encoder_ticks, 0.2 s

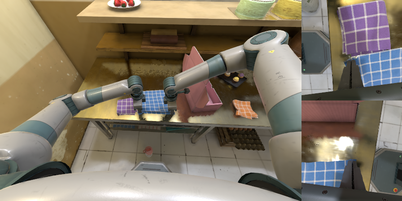R joints 92 18 -127 109 79 -66 2, 509 -123 15, 1 -19 -98, -100 -2 0, 2. L joints 51 28 -71 111 -123 99 172, 505 97 15, 1 -1 -100, 99 13 0, 2. Torso joints 777. Base. Head 3 54. Camera 128 4 671, 58 3 -81, 5 -100 0
3098,2257,604,3285,2949,1299,2072,2,2631,2367,1238,3311,652,3179,4006,2,777,0,0,2048,2080,2666

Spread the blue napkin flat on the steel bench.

3097,2257,602,3284,2951,1297,2071,0,2630,2367,1236,3309,652,3180,4005,0,776,0,0,2048,2080,2666
